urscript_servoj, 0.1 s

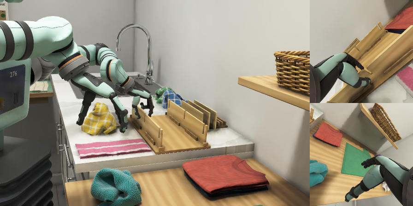R joints 107 76 -75 126 -131 95 -131, 463 -167 203, 0 0 -100, 100 0 0, 81, tips 13 -10 103, 18 89 104, 3 90 105. L joints 51 86 -44 139 83 -113 138, 432 319 72, 11 2 -99, -82 -56 -10, 17, tips 13 -18 104, 13 -60 106, 6 -37 59. Torso joints 240. Base. Camera 721 -806 443, -21 94 -27, 97 23 3
servoj([1.8757, 1.3237, -1.3176, 2.1976, -2.2833, 1.6566, -2.2949]) # right
rq_move(0) # right
set_thumb([0.013, -0.010, 0.103]) # right
set_index([0.018, 0.089, 0.104]) # right
set_middle([0.003, 0.090, 0.105]) # right
servoj([0.8925, 1.5031, -0.7767, 2.4221, 1.4419, -1.9668, 2.4007]) # left
rq_move(200) # left
set_thumb([0.013, -0.018, 0.104]) # left
set_index([0.013, -0.060, 0.106]) # left
set_middle([0.006, -0.037, 0.059]) # left
set_torso([0.240])
set_base([0.000, 0.000, 0.0000])

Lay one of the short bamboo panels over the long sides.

rq_move(196) # left
set_thumb([0.012, -0.017, 0.104]) # left
set_middle([0.006, -0.037, 0.062]) # left
